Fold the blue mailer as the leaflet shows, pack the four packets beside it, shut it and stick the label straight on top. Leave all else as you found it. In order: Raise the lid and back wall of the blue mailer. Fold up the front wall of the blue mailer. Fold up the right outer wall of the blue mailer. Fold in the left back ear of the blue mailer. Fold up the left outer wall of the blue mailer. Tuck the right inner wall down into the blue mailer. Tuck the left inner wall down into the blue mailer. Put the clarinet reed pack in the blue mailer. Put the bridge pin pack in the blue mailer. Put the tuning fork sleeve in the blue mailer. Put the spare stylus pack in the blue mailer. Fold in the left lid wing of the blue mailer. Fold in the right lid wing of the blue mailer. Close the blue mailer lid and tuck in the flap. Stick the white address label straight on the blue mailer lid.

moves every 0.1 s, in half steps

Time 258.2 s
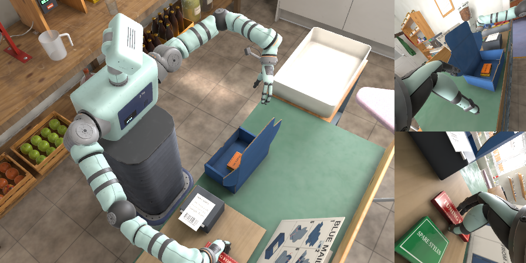C555 R508790320522597490559495581032t512515605i518559606m504559605e427755345 L551748461470593478475514596081t513510603i518411604m504411605e517725551

Rt501500500i500499500m500500499
Rt501508498i499496498m500499498
Rt502516496i499490497m500496498
Rt502521494i499487496m500493498
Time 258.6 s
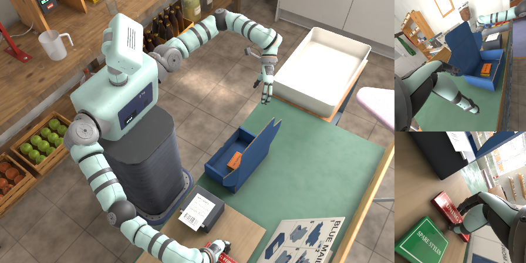C555 R508790320522597490559495581029t512516604i517558605m504559605e427755345 L551748461470593478475514596081t513510603i518411604m504411605e517725551

Rt502520495
Rt502520495i500486496m500492498
hold
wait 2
R498484502
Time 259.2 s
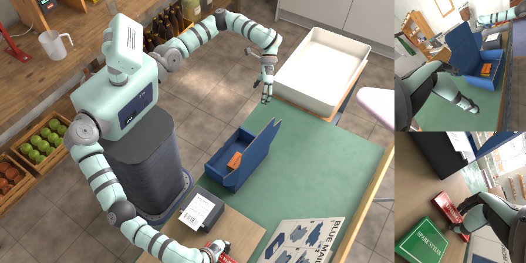C555 R508790320522597490559495581029t512517604i518558605m503558605e427755345 L551748461470593478475514596081t513510603i518411604m504411605e517725551

R498472502
R496468501
R496462501
R496434501
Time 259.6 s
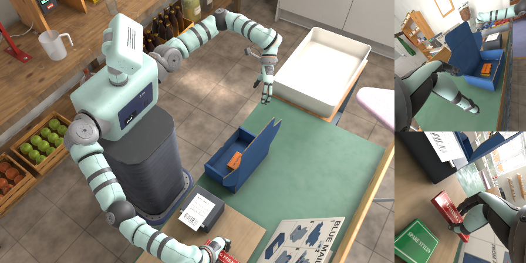C555 R508782320522597490559495581029t513516604i518558605m503558605e427753344 L551748461470593478475514596081t513510603i518411604m504411605e517725551

R495406503500502500500
R490400525500512500500
R483414546500524500500
R479446560500532500500
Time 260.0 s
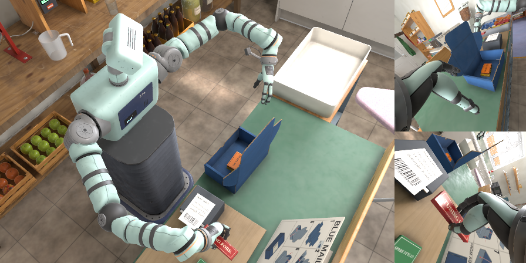C555 R506763327521597486569496572029t513516604i518557605m503558605e422749340 L551748461470593478475514596081t513510603i518411604m504411605e517725551

R476474563502536500500
R476492565502536498500
R478498565502534498500
R478500567502534500500
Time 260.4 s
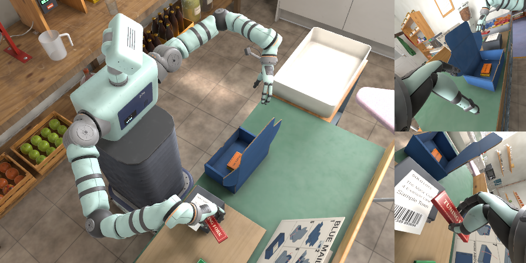C555 R501761341517597481586495551029t513516604i518557605m503558605e412753337 L551748461470593478475514596081t513510603i518411604m504411605e517725551

R478498567502534500500
R478498565502534498500
R478498563502536500500t501521495
R478498563502536500500
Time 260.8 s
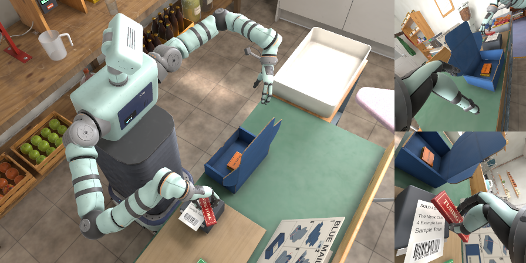C555 R496761355511597477597495525029t512516604i518557605m503558605e408753336 L551748461470593478475514596081t513510603i518411604m504411605e517725551

R478498565502534500500e516490500
R478498565502536500500
R478496563502536500500
R478496565502534500500
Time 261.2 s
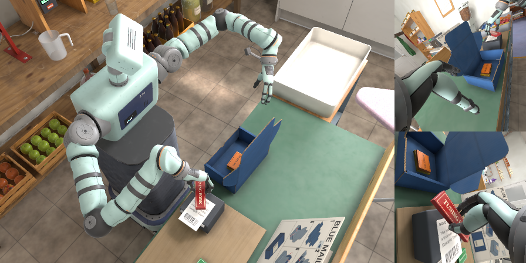C555 R492761369505597475600495498029t512516604i518557605m503558605e412748336 L551748461470593478475514596081t513510603i518411604m504411605e517726551

R482496566502534500500
R500496567502534500500
R524498568502532500500
R550498570500530500500e599460553
